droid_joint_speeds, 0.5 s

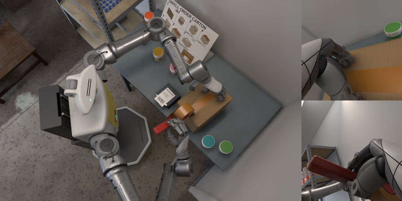R joints 79 93 -112 136 46 66 73, 396 -177 357, -42 91 -1, 62 30 72, 17, tips 15 31 134, 25 62 135, 7 66 135, -11 70 131. L joints 83 38 -69 104 62 -66 51, 673 -47 219, 0 -2 -100, -80 60 -2, 78, tips 11 -4 134, 25 -98 135, 6 -98 135, -11 -98 131. Torso joints 651. Base. Camera 336 -388 1374, 0 32 -95, 97 -21 -7

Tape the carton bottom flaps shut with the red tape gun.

[-0.27, -0.06, -0.02, -0.07, -0.25, 0.31, -0.50, 0.98, 0.000, 0.000, 0.000, 0.000, 0.000, 0.000, 0.000, 0.000, 0.000, 0.000, 0.000, 0.000, 0.00, 0.00, 0.00, 0.00, 0.00, 0.00, 0.00, 0.27, 0.000, 0.000, 0.000, 0.000, 0.000, 0.000, 0.000, 0.000, 0.000, 0.000, 0.000, 0.000, 0.000, 0.000, 0.000, 0.000]
